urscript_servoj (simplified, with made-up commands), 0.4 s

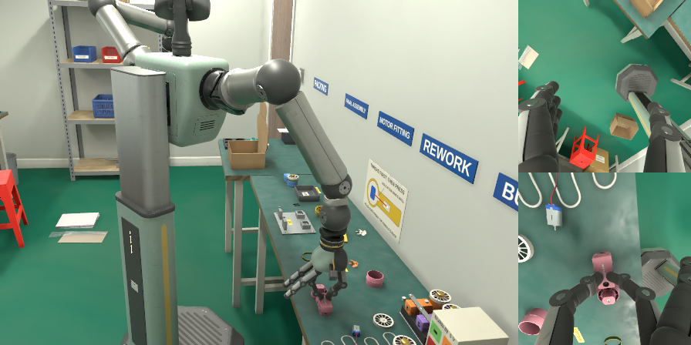R joints 55 123 -118 102 -30 8 -68, 24 -662 47, -1 1 -100, -72 70 1, 3, tips 0 -11 145, 23 102 129, 0 10 146, -23 103 129. L joints 19 135 -16 129 -66 36 -146, 313 463 376, 0 0 -100, 0 -100 0, 126, tips 0 76 145, 23 -74 147, 0 -74 147, -23 -74 147. Torso joints 796. Base. Camera -759 -1164 727, 67 65 -35, 71 -71 4
right: servoj([0.9550, 2.1453, -2.0629, 1.7801, -0.5301, 0.1389, -1.1782])
right: rq_move(249)
right: set_thumb([0.000, -0.011, 0.145])
right: set_index([0.023, 0.102, 0.129])
right: set_middle([0.000, 0.010, 0.146])
right: set_ring([-0.023, 0.103, 0.129])
left: servoj([0.3244, 2.3497, -0.2800, 2.2589, -1.1490, 0.6330, -2.5567])
left: rq_move(0)
left: set_thumb([0.000, 0.076, 0.145])
left: set_index([0.023, -0.074, 0.147])
left: set_middle([0.000, -0.074, 0.147])
left: set_ring([-0.023, -0.074, 0.147])
set_torso([0.796])
set_base([0.000, 0.000, 0.0000])

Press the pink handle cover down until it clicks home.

right: servoj([0.9522, 2.1478, -2.0575, 1.7816, -0.5329, 0.1402, -1.1780])
right: rq_move(208)
right: set_thumb([0.000, -0.023, 0.145])
right: set_index([0.023, 0.102, 0.130])
right: set_middle([0.000, 0.020, 0.146])
left: servoj([0.3244, 2.3491, -0.2808, 2.2593, -1.1487, 0.6319, -2.5566])
set_base([0.000, 0.000, 0.0001])
